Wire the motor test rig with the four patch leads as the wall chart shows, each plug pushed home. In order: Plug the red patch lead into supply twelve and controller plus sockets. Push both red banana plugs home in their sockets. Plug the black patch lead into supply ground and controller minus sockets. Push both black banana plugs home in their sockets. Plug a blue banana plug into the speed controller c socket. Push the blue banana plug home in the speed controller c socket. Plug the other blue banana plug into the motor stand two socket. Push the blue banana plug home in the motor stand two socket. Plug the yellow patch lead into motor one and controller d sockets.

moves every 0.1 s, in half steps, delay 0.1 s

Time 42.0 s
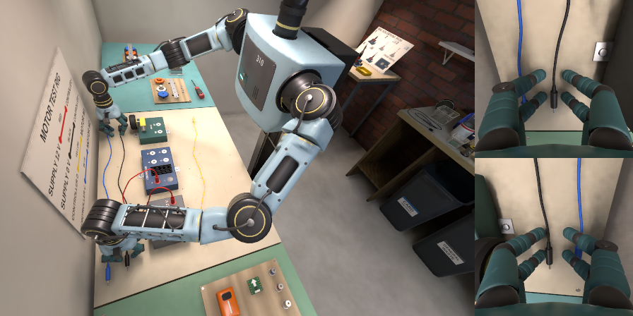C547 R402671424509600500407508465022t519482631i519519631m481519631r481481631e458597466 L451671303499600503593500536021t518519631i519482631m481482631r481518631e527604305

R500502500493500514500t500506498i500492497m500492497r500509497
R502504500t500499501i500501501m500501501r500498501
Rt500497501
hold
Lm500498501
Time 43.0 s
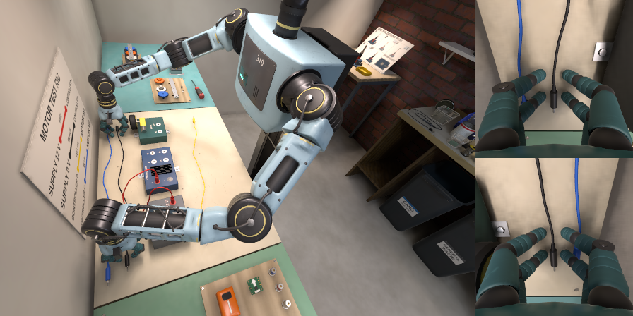C547 R401671424501600497406500465018t519483631i519517631m481517631r481482631e460599471 L451671303499600503593500535021t518519631i519482631m481480631r481519631e527604305

Rr500504500
Rt500505500i500495500 Lt500495500m500506500r500494500
Rt500505500i500495500m500496500r500504500 Lt500495500i500506500m500506500r500494500
Rt500505500i500495500m500496500r500504500 Lt500495500i500506500m500506500r500494500
Rt500505500i500495500m500496500r500504500 Lt500495500i500506500m500506500r500494500
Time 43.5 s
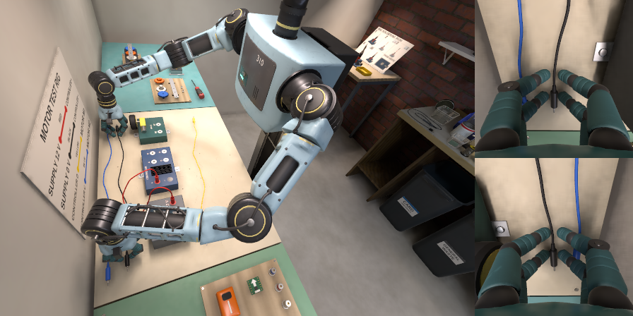C547 R401671424501600497406500465006t519489631i519511631m481513631r481486631e460599471 L450671303499600503594500535007t518512631i519489631m481485632r481513631e527604305

Rt500505500i500495500m500496500r500504500 Lt500495500i500506500m500506500r500494500
Rt500505500i500495500m500501500r500499500 Lt500495500i500506499m500502499r500499499
Rt500505500i500495500 Lt500495500i500506500
Rt500506500i500493500 Lt500494500i500507499
Rt500505499i500494499m500499500r500501500 Lt500493499
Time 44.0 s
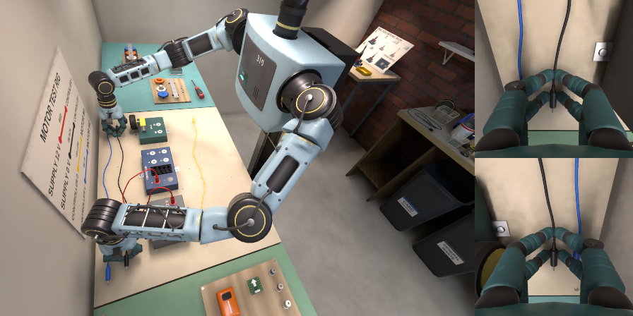C547 R401671424501600497406500465000t519494633i519507633m481513631r481487631e460599471 L450671303499600503594500535000t518506632i519494633m481487631r481512631e527604305

Rt500508496i500489495m500491497r500509497 Lt500494497i500510495m500509497r500491497
Rt500513493i500481490m500483494r500517494 Lt500489494i500518491m500517494r500483494
Rt500516491i500476486m500479490r500521490 Lt500485491i500524486m500523489r500477489
Lm500522490
Rm500481491
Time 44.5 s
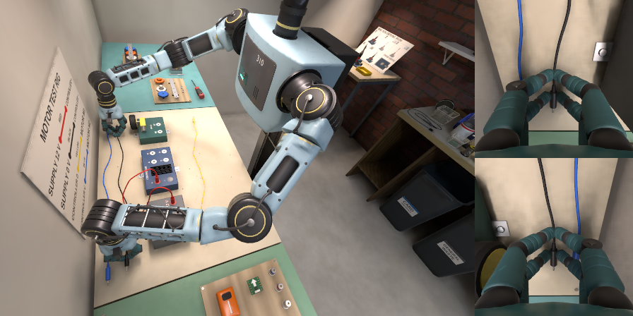C547 R401671424501600497406500465000t519495632i519507632m481510631r481489631e460599471 L451671303499600503593500536000t518505632i519494632m481489631r481510631e527604305

hold
R502498500 L502500501
R502492500 L502492501
R502484500 L502484501
R502472501 L502472501
R502468501 L502468501
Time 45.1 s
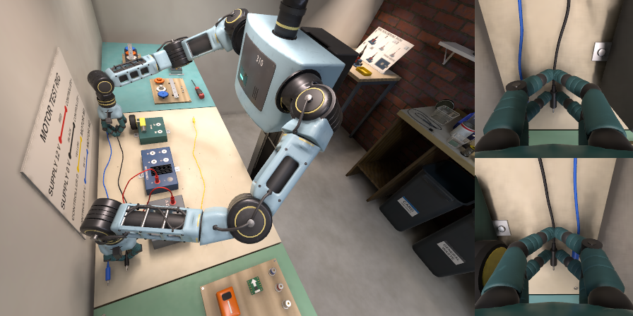C547 R401669424502600497406500465000t519496632i519507632m481510631r481489631e460599472 L450669303499600503594500535000t518505631i519494632m481489631r481510631e527603304

R502476501 L502476500
hold
hold
hold
L502498501
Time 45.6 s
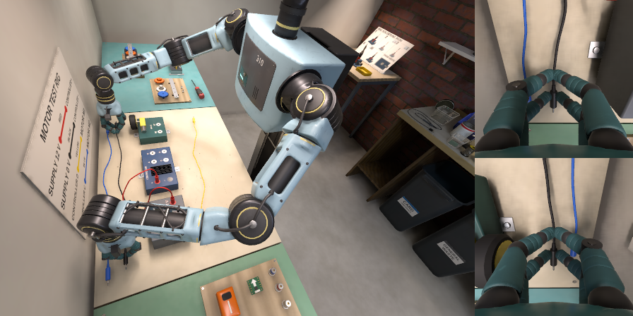C547 R401667424502600497406501465000t519496632i519507632m481510631r481489631e459598473 L450667303499600503593500535000t518505631i519494632m481489631r481510631e527603304

R504496501
R504478501498500500500e496490509 L502482501500498502500
R507454502496502499500e495484520 L503464503
R517420504485506498500e500478548 L501438506503494505500
R530396505472510497500 L502418508508490508500
R546390503457514494500 L503402512515484517500
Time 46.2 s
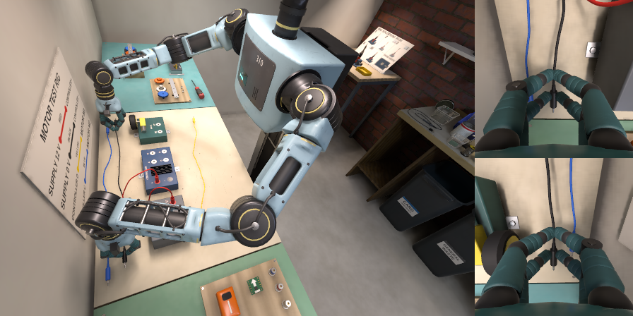C547 R402661424502600494406500466000t519496632i519507632m481510631r481489631e459596477 L450662304498600504593501537000t518505631i519494632m481489631r481510631e529602302

R558398500445516494500 L504394517519480524500e540484469
R566416493438518491500 L505394519522476529500
R569432486435518490500 L505400521527474532500
R569446478435518488500 L505412521529470534500
R565454473434518486500 L508424523529470534500
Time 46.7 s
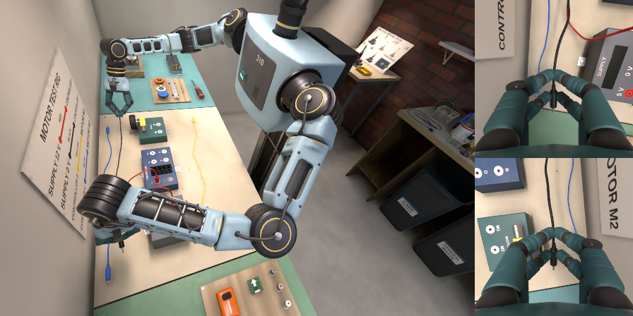C547 R413642422502591460403493478000t519496632i519507632m481510631r481489631e468593496 L450641307480597515586510550000t518505631i519494632m481489631r481510631e537599296

R564462469434518484500 L509434520530470536500
R563468465433518482500 L511444520530470536500
R564472461435520480500 L513454517529468534500
R564476459436522477500 L515462517531468533500
R563478455438524477500 L519472516531468531500
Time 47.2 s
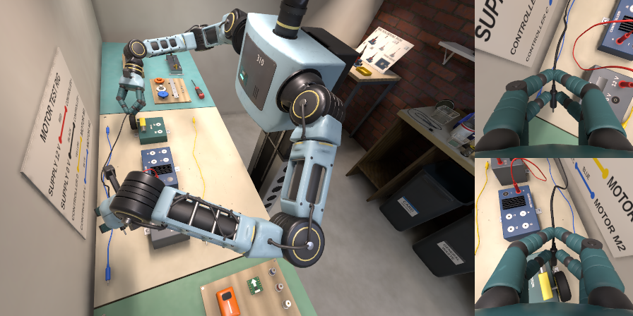C547 R426633415503564423400497493000t519496632i519507632m481510631r481489631e481594509 L451628312453585526570517570000t518505631i519494632m481489631r481510631e551600293

R562480451440524474500 L522482515531468531500
R564482444442526474500 L526492514531468531500
R565482440443528471500 L532500512531466531500
R568484435446532468500 L538508513529466532500
R573486430452534465500e587566467 L545514515525464533500
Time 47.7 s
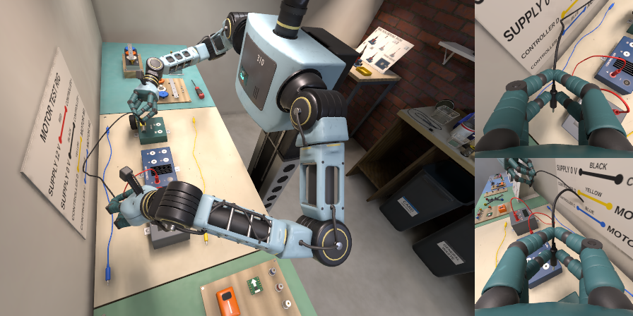C547 R438628403496527404401514508000t519496632i519507632m481510631r481489631e494603510 L455624315430566529548512587000t518505631i519494632m481489631r481510631e568603296

R580488417458540465500e586560464 L552516518521464534500
R586490408465546468500e578554459 L557518520518464537500
R591498398478552479500 L562520523516464537500
R593504396491556490500e498532459 L563520527512464540500
R586516408506558507500e488536445 L562520532510466541500
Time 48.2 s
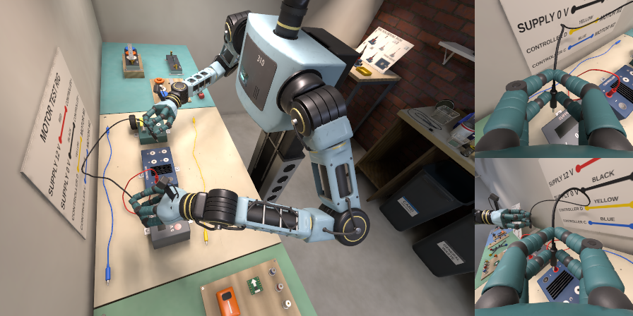C547 R455626383467503406414541531000t519496632i519507632m481510631r481489631e510616501 L466627318410539516520506598000t518505631i519494632m481489631r481510631e593611317

R576530427518556520500e516548428 L560520534507466542500
R564546444524552531500e552552414 L558524535507468544500
R555554455528548538500 L559528536505468544500
R544564464527544541500 L556538533505470542500
R536572472526540543500 L551546530504472538500
